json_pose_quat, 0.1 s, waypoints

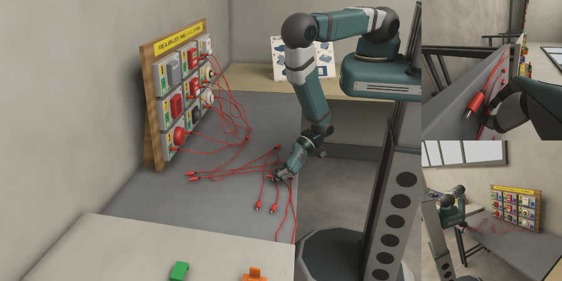R 321 276 813, 74 5 -68, -9 100 -3, 2, tips 15 34 125, 16 57 125, 7 44 68. Base. Camera 155 1236 1442, 34 -83 -45, -93 -36 -4
{"arm": {"position": [0.321, 0.276, 0.813], "rotation": [0.403, -0.046, 0.914, 0.006], "gripper": 0.002, "thumb": [0.015, 0.034, 0.125], "index": [0.016, 0.057, 0.125], "middle": [0.007, 0.044, 0.068]}, "base": [0.000, 0.000, 0.000]}

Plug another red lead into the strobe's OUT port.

{"arm": {"position": [0.321, 0.276, 0.831], "rotation": [0.398, -0.041, 0.917, 0.005], "gripper": 0.001, "thumb": [0.017, 0.050, 0.120], "index": [0.019, 0.044, 0.120], "middle": [0.007, 0.044, 0.066]}, "base": [0.000, 0.000, 0.001]}
